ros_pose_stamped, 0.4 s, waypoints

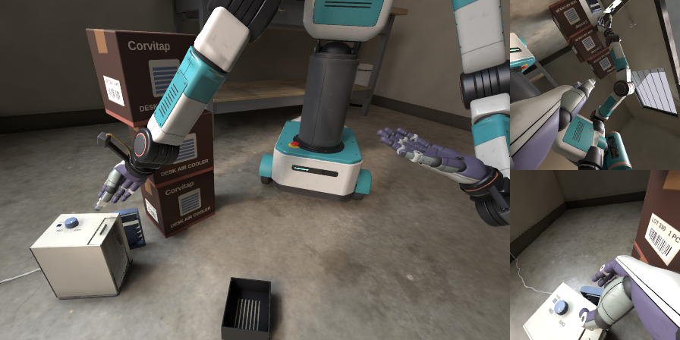R 539 -502 205, 54 -43 -72, -78 -59 -23, 54, tips 15 14 122, 21 83 123, 4 83 123, -12 83 119, -28 83 106. L 420 187 456, 4 -35 93, 33 89 32, 27, tips 56 -104 74, 27 -141 92, 5 -150 97, -17 -142 92, -40 -121 80. Camera 919 -44 575, -85 -19 -49, -24 97 5
right_pose: {position: {x: 0.5393, y: -0.5023, z: 0.2051}, orientation: {x: 0.812, y: -0.450, z: 0.366, w: 0.062}}
right_gripper: {position: 0.0540}
right_thumb: {thumb_x: 0.0154, thumb_y: 0.0142, thumb_z: 0.1220}
right_index: {index_x: 0.0212, index_y: 0.0832, index_z: 0.1230}
right_middle: {middle_x: 0.0036, middle_y: 0.0832, middle_z: 0.1227}
right_ring: {ring_x: -0.0125, ring_y: 0.0835, ring_z: 0.1194}
right_little: {little_x: -0.0278, little_y: 0.0835, little_z: 0.1060}
left_pose: {position: {x: 0.4199, y: 0.1866, z: 0.4562}, orientation: {x: 0.173, y: 0.052, z: -0.163, w: 0.970}}
left_gripper: {position: 0.0266}
left_thumb: {thumb_x: 0.0557, thumb_y: -0.1036, thumb_z: 0.0744}
left_index: {index_x: 0.0269, index_y: -0.1406, index_z: 0.0916}
left_middle: {middle_x: 0.0049, middle_y: -0.1497, middle_z: 0.0972}
left_ring: {ring_x: -0.0172, ring_y: -0.1417, ring_z: 0.0923}
left_little: {little_x: -0.0400, little_y: -0.1210, little_z: 0.0802}

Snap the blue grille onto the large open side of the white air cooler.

right_pose: {position: {x: 0.5325, y: -0.5085, z: 0.1993}, orientation: {x: 0.822, y: -0.450, z: 0.341, w: 0.074}}
right_gripper: {position: 0.0365}
right_thumb: {thumb_x: 0.0154, thumb_y: 0.0235, thumb_z: 0.1220}
right_index: {index_x: 0.0212, index_y: 0.0728, index_z: 0.1231}
right_middle: {middle_x: 0.0037, middle_y: 0.0740, middle_z: 0.1227}
right_ring: {ring_x: -0.0125, ring_y: 0.0750, ring_z: 0.1194}
right_little: {little_x: -0.0278, little_y: 0.0767, little_z: 0.1075}
left_pose: {position: {x: 0.4198, y: 0.1867, z: 0.4563}, orientation: {x: 0.173, y: 0.052, z: -0.163, w: 0.970}}
left_gripper: {position: 0.0267}
left_thumb: {thumb_x: 0.0553, thumb_y: -0.1037, thumb_z: 0.0744}
left_index: {index_x: 0.0268, index_y: -0.1406, index_z: 0.0917}
left_middle: {middle_x: 0.0047, middle_y: -0.1490, middle_z: 0.0978}
left_ring: {ring_x: -0.0171, ring_y: -0.1416, ring_z: 0.0924}
left_little: {little_x: -0.0400, little_y: -0.1205, little_z: 0.0799}
